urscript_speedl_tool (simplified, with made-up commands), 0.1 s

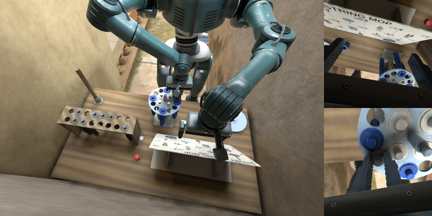R 84 617 417, 0 100 1, -100 0 1, 20. L 128 468 153, 1 100 0, -99 1 14, 110. Base. Camera 841, 1 87 49, 100 -2 0

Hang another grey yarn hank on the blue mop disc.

right: speedl(in_tool([0.001, 0.003, -0.128, 0.00, 0.00, 0.00]), a=5)
right: rq_move(208)
left: speedl(in_tool([0.000, 0.000, 0.000, 0.00, 0.00, 0.00]), a=5)
left: rq_move(0)
set_base([0.000, 0.000, 0.00])
